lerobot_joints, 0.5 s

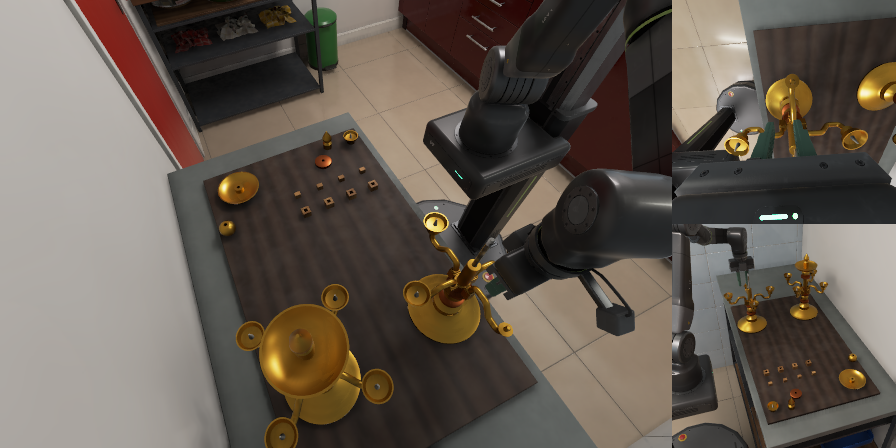R joints -59 35 76 -4 74 148, 391 394 1098, 1 -11 -99, 100 3 0, 26. Torso joints 537. Base. Camera 686 476 1581, -18 -51 -84, -92 40 -4
{"j1.pos": -58.8, "j2.pos": 35.4, "j3.pos": 76.1, "j4.pos": -3.9, "j5.pos": 73.8, "j6.pos": 148.5, "grip.pos": 24, "t1.pos": 536.5, "forward.pos": 0.0, "left.pos": 0.0, "turn_left.pos": 0.0}

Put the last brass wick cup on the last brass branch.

{"j1.pos": -61.7, "j2.pos": 19.1, "j3.pos": 94.2, "j4.pos": -2.8, "j5.pos": 71.3, "j6.pos": 150.2, "grip.pos": 60, "t1.pos": 536.4, "forward.pos": 0.1, "left.pos": -0.1, "turn_left.pos": 0.0}
